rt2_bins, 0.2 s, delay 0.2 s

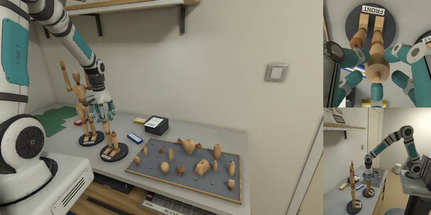R 519 86 211, 0 -1 -100, 86 52 0, 42, tips 0 -29 146, 27 -9 146, 17 23 146, -17 23 147, -28 -9 147. Camera -141 -408 600, 88 26 -41, 26 -96 -4

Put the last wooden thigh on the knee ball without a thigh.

0 128 127 140 128 128 128 185 128 127 128 129 128 128 129 129 128 128 129 128 128 128 128
